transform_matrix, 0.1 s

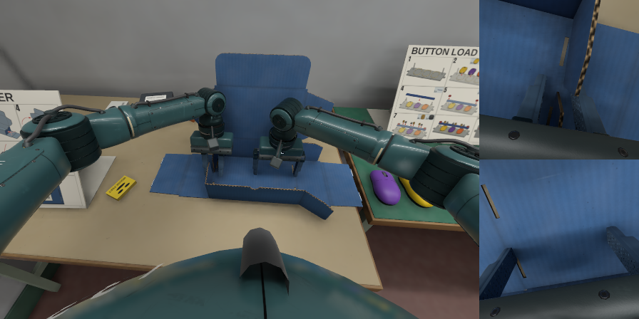R 515 -70 15, 1 0 -100, -1 100 0, 110. L 495 115 20, -29 0 -96, 0 100 0, 32. Base. Head 5 48. Camera 104 6 514, 67 5 -74, 8 -100 0
right matrix: -1.000 -0.013 0.008 0.515 -0.013 1.000 0.000 -0.070 -0.008 -0.001 -1.000 0.015; gripper: 0.110
left matrix: -0.958 0.005 -0.287 0.495 0.005 1.000 0.000 0.115 0.287 -0.001 -0.958 0.020; gripper: 0.032
base: 0.000 0.000 0.000
head: 0.080 0.840

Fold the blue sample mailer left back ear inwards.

right matrix: -1.000 0.003 0.008 0.516 0.003 1.000 0.000 -0.070 -0.008 0.000 -1.000 -0.002
left matrix: -0.935 0.005 -0.354 0.483 0.006 1.000 -0.001 0.115 0.354 -0.003 -0.935 0.017
head: 0.078 0.839
